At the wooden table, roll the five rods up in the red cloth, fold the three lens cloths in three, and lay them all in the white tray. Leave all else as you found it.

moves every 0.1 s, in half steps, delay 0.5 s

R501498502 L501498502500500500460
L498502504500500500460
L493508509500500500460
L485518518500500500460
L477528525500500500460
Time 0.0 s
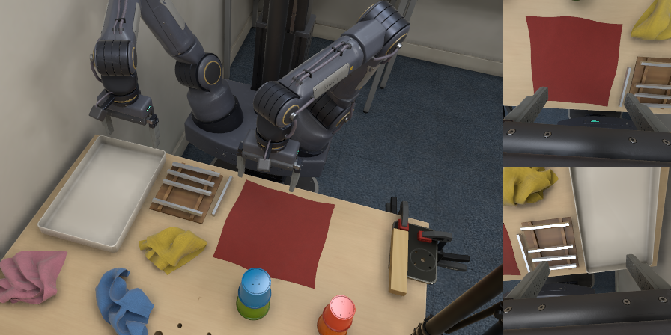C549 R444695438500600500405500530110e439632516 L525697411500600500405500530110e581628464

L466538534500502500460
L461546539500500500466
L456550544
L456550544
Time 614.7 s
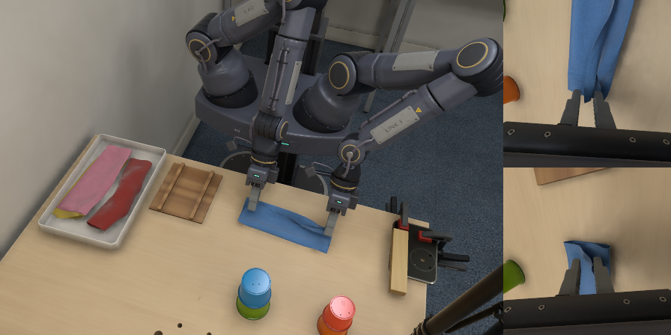C549 R520740424487589457525545586018e540621487 L568740407486589457527545585018e627629437

R503476517e517500545 L504476519
R503478517e511498538 L505476516
R504480514e508498533 L505480516
R503484510e505498525 L502484511
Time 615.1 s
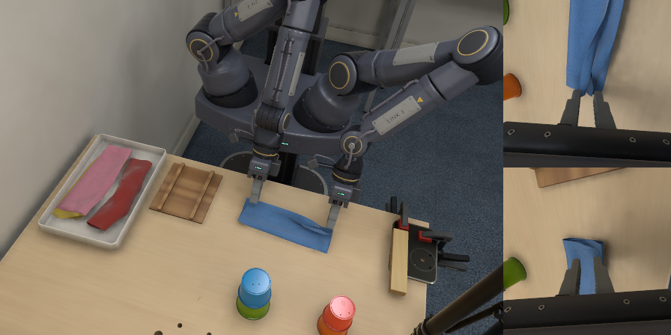C549 R521736428487589457525545586018e543620495 L570736410486589456526546585018e627624442

R501490506e505500516 L500490507
Re504502507
Re502502503
hold
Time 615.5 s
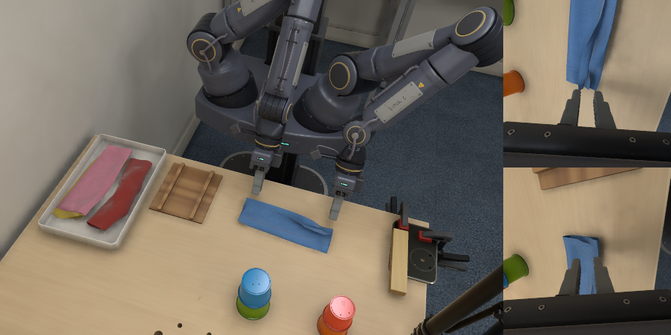C549 R522732431487589457525545586018e545619504 L571731413486589456526546585018e626618449

hold
R499498503501496502526 L498498501503500498540
R497498502503492501500 L496500498509502495500
R496498500504486502500 L496500493511502496500
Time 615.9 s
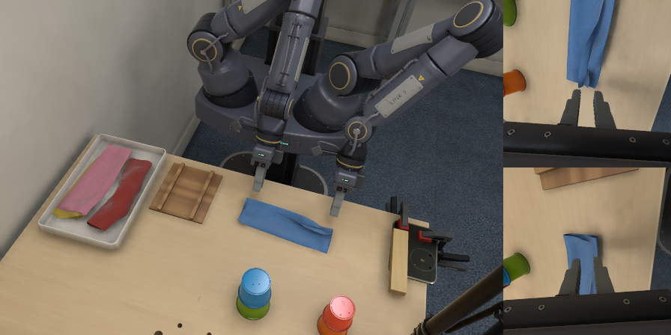C549 R522731431487589457525545586018e546619506 L571730414486589456526546585018e625616450

R496498500506480503500 L493500488511500496500
R496496500507474505500 L491500484511500496500
R495494499508472502500 L486500485511500496500e478496483
R493494500509470504500 L486500480511500496500
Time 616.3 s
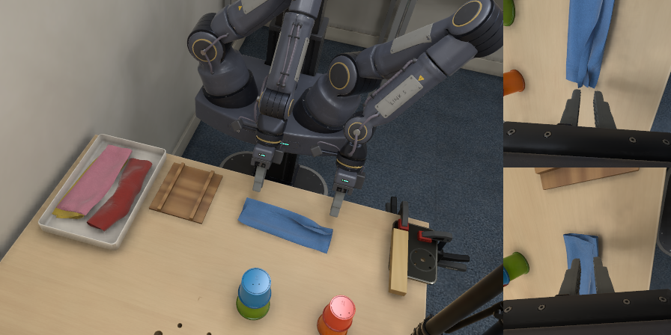C549 R522730431488590457522544587018e545619505 L570730413488591460528542587021e623615450

R490494499509472504500 L485502479511502496500
R493494500509470504500 L487502478512502497500
R492494498509470504500 L485502479511500496500
R492494498507472505500 L485502479511500496500
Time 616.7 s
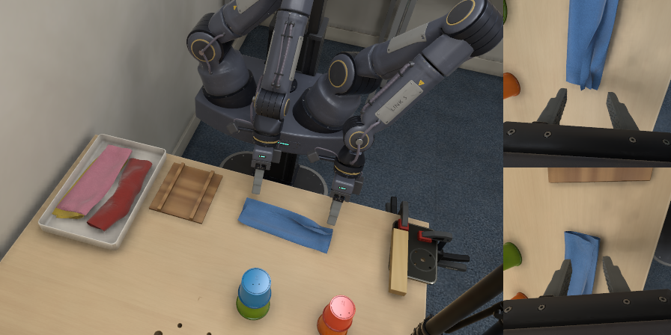C549 R521730431492591460506540591044e537613499 L569731410490594467528535589058e619614448

R490494499507472505500 L483502480511502496500
R492494498508470502500 L485502479510502497500
R489494497509470504500 L485502479510500497500
R489494497509472504500 L487504478511500496500
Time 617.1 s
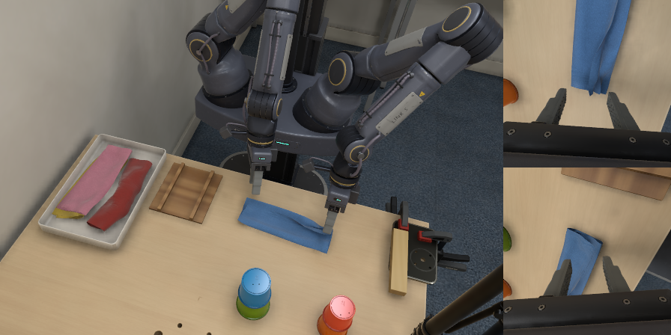C549 R519729430497594465485534593044e529609494 L566731405492597475530526592058e617617443

R491494496509472504500 L488508479511500496500
R491496496509470504500 L486512480
R491496496509470504500 L487514482
R491498496509472504500 L488514484
